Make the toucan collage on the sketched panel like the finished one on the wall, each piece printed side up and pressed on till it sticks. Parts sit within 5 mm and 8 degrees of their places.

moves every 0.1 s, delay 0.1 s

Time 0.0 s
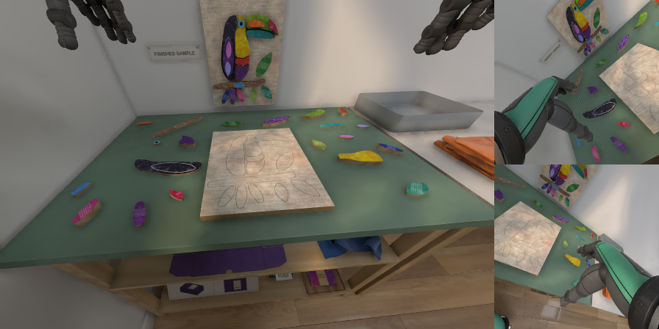C540 R557504301500600501505499600096t515488623i521606624m504606625r487607622l472604602e609485216 L449501327500600501495501400096t515512623i521394624m504394625r487393622l472396602e392502259

hold
R500496499 L500496499
R500489497501500500500e499489495 L500489497501500500500e502500507
R500481496e498478491 L500480496e504497510
R500474496e496469490 L500473496e506490508
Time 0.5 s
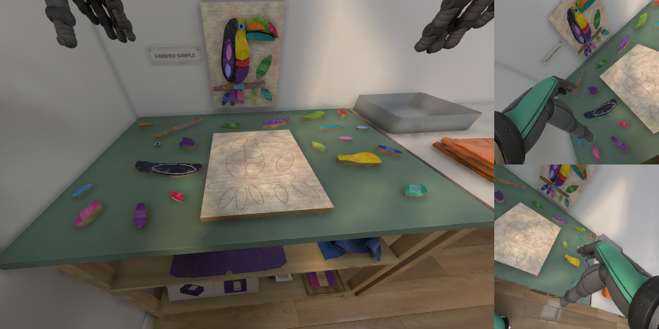C540 R557504301500600502505498600096t515488623i521606624m504606625r487607622l472604602e609486216 L449500328500600502495502400096t515512623i521394624m504394625r487393622l472396602e392504261

R500472497e495468492 L500471497e509486507
R500473500e495469493 L500474499e508484505
R500478501e497471494 L500478501e506485502
R500481501e498472495 L500481501e505484500
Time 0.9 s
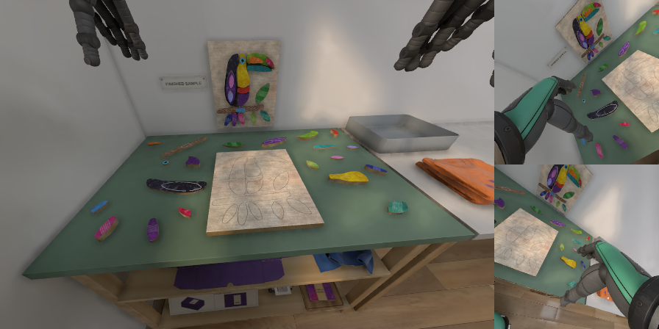C536 R557505307500600502505498600096t515488623i521606624m504606625r487607622l472604602e607486219 L449502334500600502495502400096t515512623i521394624m504394625r487393622l472396602e396512271

R500479500e498472495 L500479501e505483500
R500479500e497472495 L500480500e505483499
R500480501e497473496 L501481501e506484500
R500481502e497474497 L500481501e506486501
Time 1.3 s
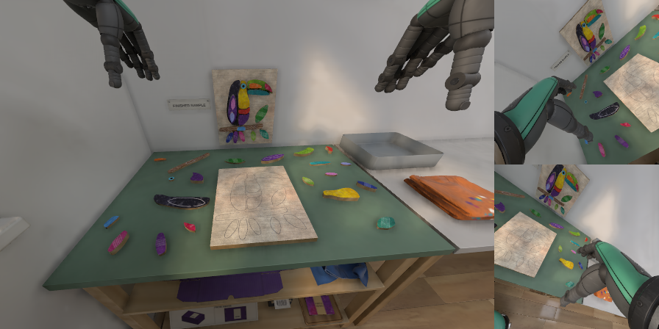C533 R557509313500600502505498600096t515488623i521606624m504606625r487607622l472604602e606487223 L449506340500600502495502400096t515512623i521394624m504394625r487393622l472396602e398517278

R500482502e498475497 L500482502e508487502
R500484502e498475498 L500485502e507489502
R500489502e500478499 L500490502e506493502
R500496502499500500500e500488500 L500497502499500501500e506500504
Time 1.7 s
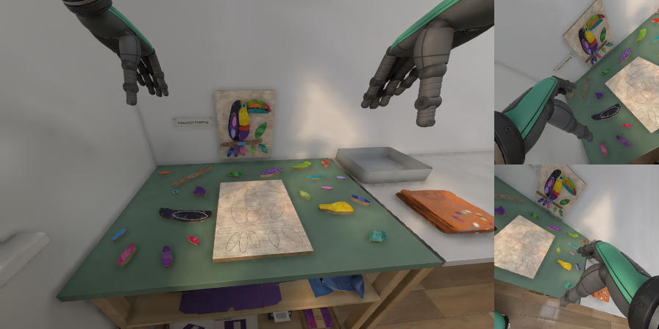C530 R558513319500600502505499600096t515488623i521606624m504606625r487607622l472604602e605486226 L450509345500600501495502400096t515512623i521394624m504394625r487393622l472396602e401522283

R500501501 Le505503504
hold
hold
hold
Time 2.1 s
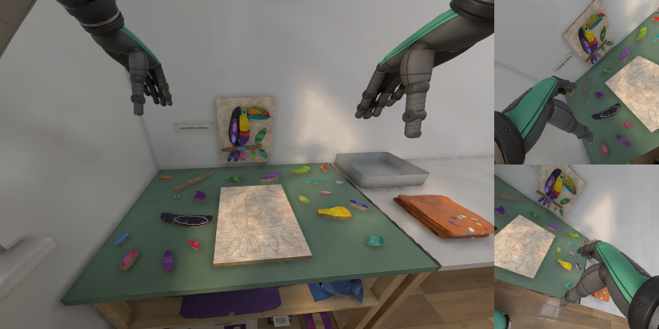C529 R558516321500600500505500600096t515488623i521606624m504606625r487607622l472604602e605487228 L450513348500600500495500400096t515512623i521394624m504394625r487393622l472396602e403526286

hold
Li499500500m500507500r500502500
Li497500500m500533494r500520501l501508504
Li495500500m501555473r501551487l503537506
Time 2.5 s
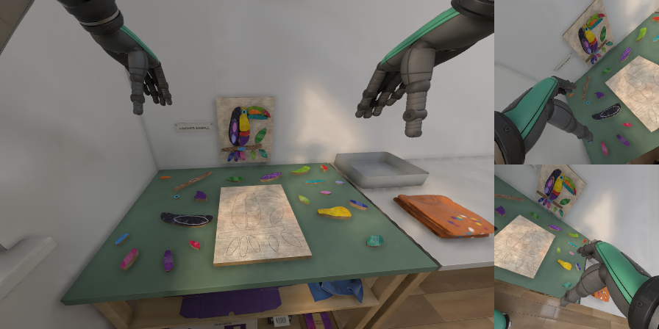C529 R558516321500600501505499600096t515488623i521606624m504606625r487607622l472604602e605487228 L450513348500600501495501400096t515512623i520394624m504399625r488395622l472396602e403526286

Li495500500m502550457r502562457l507561486
Lm502527461r502541448l506553460
Lr502514463l505526456
Lm500503492r501501487
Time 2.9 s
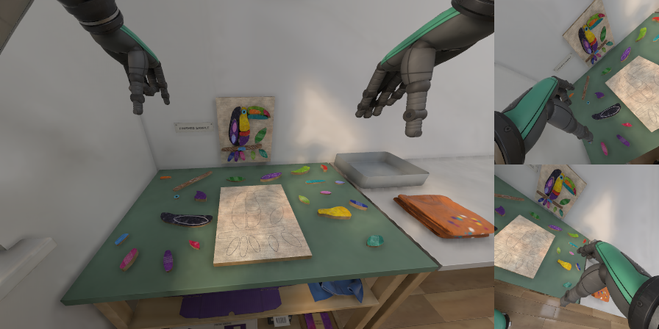C529 R558516321500600501505499600096t515488623i521606624m504606625r487607622l472604602e605487228 L450513348500600501495501400072t515512623i515395624m506456581r490460576l479461579e403526286

Lm500500495
Lr500500498
Rm500497500 Ll500500498
Ri498500500m500480498r500487501l500497502 Lr500500498
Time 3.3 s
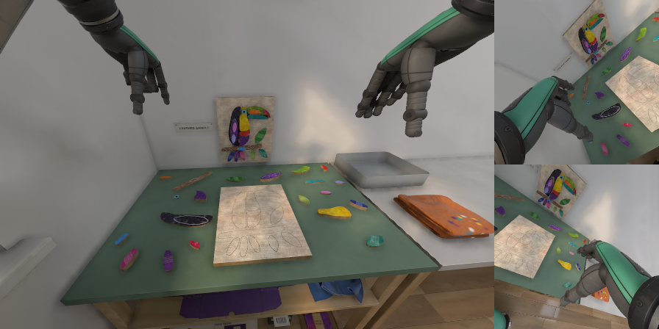C529 R558516321500600501505499600096t515488623i521606624m504606625r487607622l472604602e605487228 L450513348500600501495501400072t515512623i515395624m506456575r490460569l479462563e403526286

Ri496500500m501453483r500460494l502476507 Lr500500498l500500498
Ri495500500m502445459r502439468l506444494
Rm502462454r503450451l507440465 Ll500499499
Ri498500500m501485468r502476457l504463454
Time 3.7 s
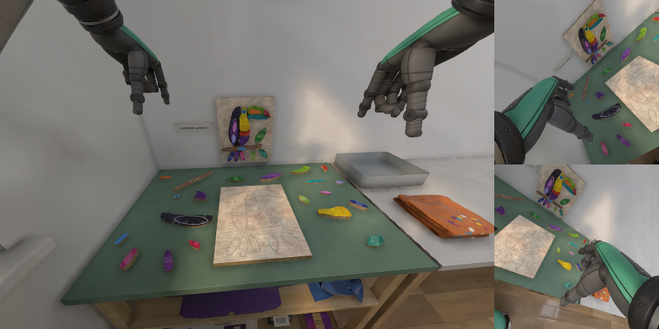C529 R558516321500600501505499600075t515488623i517605624m505550596r488551603l476560605e605487228 L450513348500600501495501400072t515512623i515395624m506456575r490460567l479462561e403526286

Rl501492468 Ll500499499
Rr500500494l500501486
Rr501500498
Rr501500498l500501497
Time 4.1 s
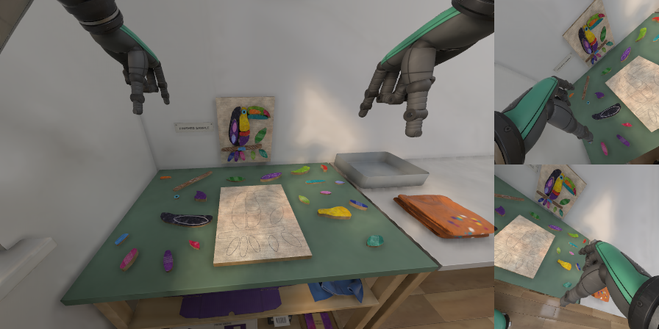C529 R558516321500600501505499600072t515488623i515605624m506543575r490539570l478539562e605487228 L450513348500600501495501400072t515512623i515395624m506456575r490460566l479461560e403526286

Rr500501496l500500498
hold
hold
hold
hold
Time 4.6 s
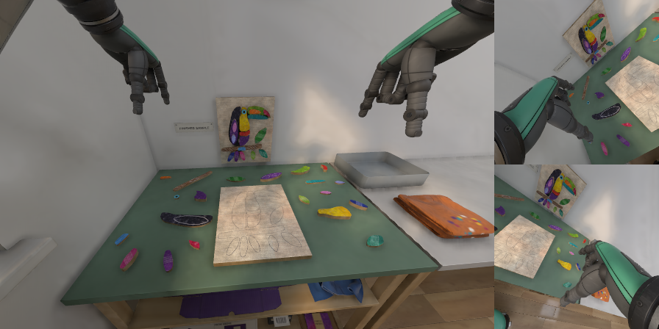C529 R558516321500600501505499600072t515488623i515606624m506543575r490540566l478539559e605487228 L450513348500600501495501400072t515512623i515395624m506456575r490460566l479461560e403526286

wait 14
R500502500 Li500502501
R502512499t500506501i500495501 Lt500494502i500512502
R505524498500499500500t500511501i500489501 Lt500489501i500517499e498497498
R508536497500493501500t500512501i500488501 Lt500489501i500514497
R510545496500487500500t500511499i500487495 Lt500490499i500510489
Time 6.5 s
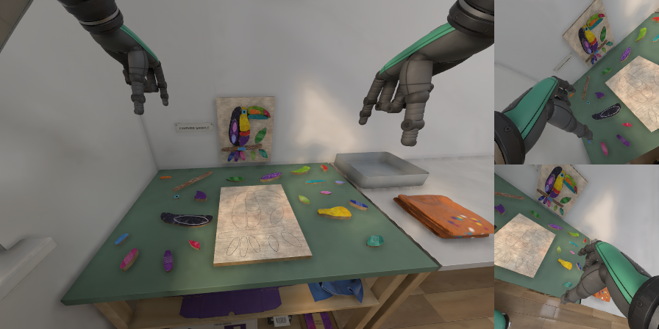C529 R558521321500600501504499600063t515494624i515599625m506543575r490540566l478539559e607489228 L450513348500600501495501400060t515507625i515407625m506456575r490460566l479461560e403525285

R512554496500481500500t500510494i500487487 Lt500491495i501510484
R513559496500478500500t500512485i500487483 Lt500489489i500503492
R512561495500476500500t501511484i501490488 Lt500488484i500503493
R512561495500476500500t501509489i501497495 Lt500493496i500503499m500500499r500499499l500500499
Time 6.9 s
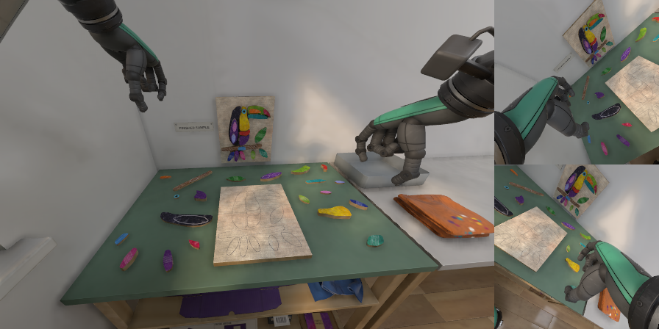C529 R563542319500600500480500598037t516510618i516580613m506543575r490540566l478539559e619505227 L450512348500600501495501400039t516492620i516420611m506456575r490460566l479461560e403525285

R511560495500476500500t500505495i500497499 Lt499502501i500502497r500499500l501500500
R511558495500477500500t500503498 Lt500499496
R510552496500482500500t499500499i500497499 Lt500498497i500501500r500500499
R510545497500489500500t500503500i501496499m501500497r500500497l501501498 Lt500500496i500500499r499500500
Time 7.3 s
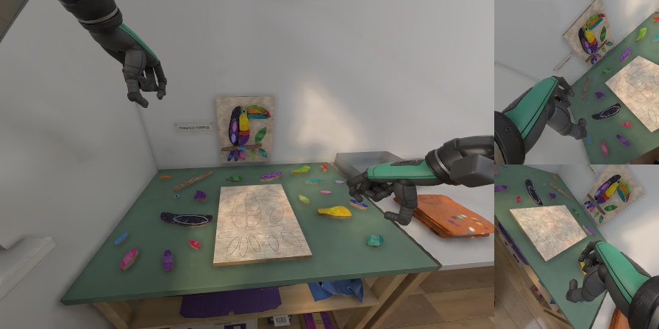C529 R568567317500600500448500586026t516518607i516575608m506543575r490540566l478539559e627528227 L450512348500600501495501400033t515487613i516422608m506456574r490459566l479461560e403525285

R508536497500495500500t500501500i500501500m500501500r500500499l501500500 Lt499501500i500501499
R505527497i500502501r500500501 Lt500498500i501503499m500500498r500500498l500500498
R503514498m500500501 Lt501499497i500499500m500500501r501500500l499500500
Rr500500501l500500501 Lt501499497
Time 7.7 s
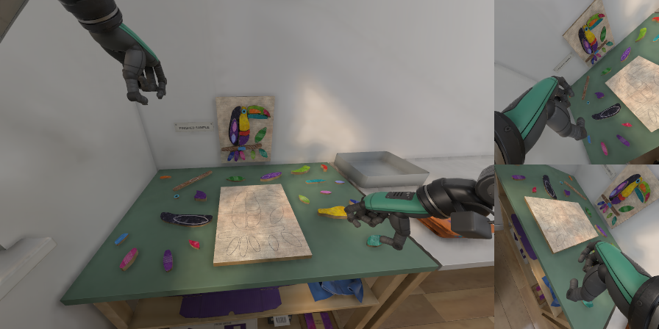C529 R571583316499600500440499580024t516520606i517574607m506544574r490540565l479539559e628544225 L450512348500600501495501400031t515486610i516423607m506456573r490460566l479461559e403525285

R500499500 Lr500500501l500500501
hold
B501500499
R500500500 B505502491
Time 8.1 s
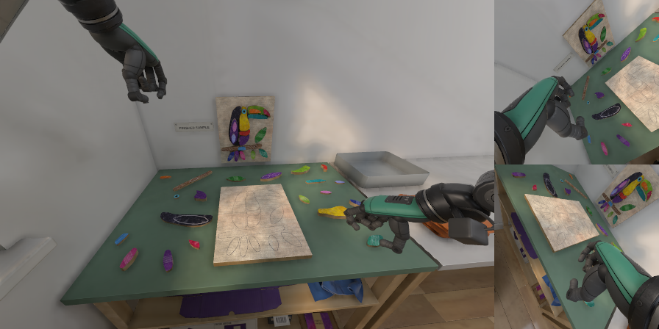C529 R571585316499600500440500580025t516520606i517575608m506543574r490540566l479539560e628546224 L450512348500600501495501400031t516485607i516422607m506456575r490460566l478461560e403525285

B512504476
B521507459
L500502504 B529509445
B535510435
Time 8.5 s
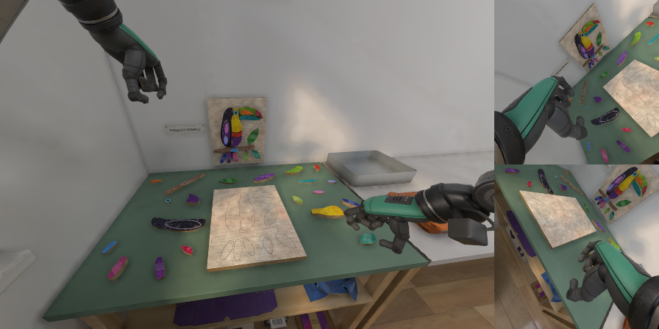C529 R571585316500600500440499580025t516520606i517575608m506543574r490540566l479539560e628546226 L450512348500600501495501400031t516485607i516422607m506456575r490460566l479461560e403525286

B537511430
B537511430
B533510436
B528508447
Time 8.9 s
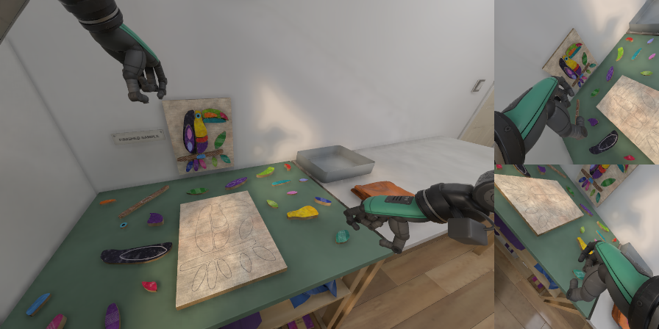C529 R571585316500600500440500580025t516520606i517575608m506543574r490540566l479539560e628546224 L450513348500600500495500400031t516485607i516422607m506456575r490460566l479461560e403525285

B520506461
B511503478
hold
hold
